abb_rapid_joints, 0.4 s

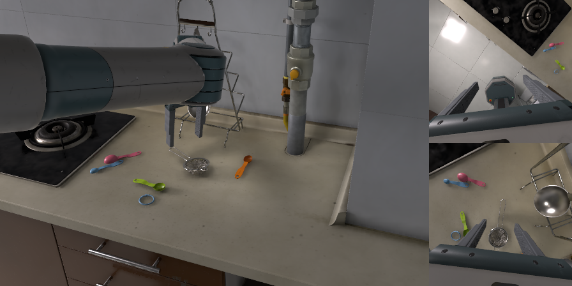R joints 49 65 -55 57 -96 71 -25, 592 -702 88, 15 7 -99, 20 -98 -4, 80. L joints 109 3 -97 77 -71 89 -107, 611 -88 420, 0 0 -100, 0 -100 0, 128. Torso joints 829. Camera -503 -360 751, 80 -31 -51, -38 -92 -4
T_ROB_R: MoveAbsJ [48.7,65.1,-55.1,56.9,-96.0,70.7,-25.2], vmax, fine, tool0;
T_ROB_R: g_MoveTo 79.9;
T_ROB_L: MoveAbsJ [108.8,2.9,-96.8,77.4,-70.6,88.6,-106.8], vmax, fine, tool0;
T_ROB_L: g_MoveTo 128.0;
Set_torso [828.6];

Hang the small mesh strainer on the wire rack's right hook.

T_ROB_R: MoveAbsJ [55.1,58.1,-59.5,48.3,-103.4,78.1,-24.4], vmax, fine, tool0;
T_ROB_L: MoveAbsJ [108.8,2.9,-96.8,77.6,-70.6,88.6,-106.6], vmax, fine, tool0;
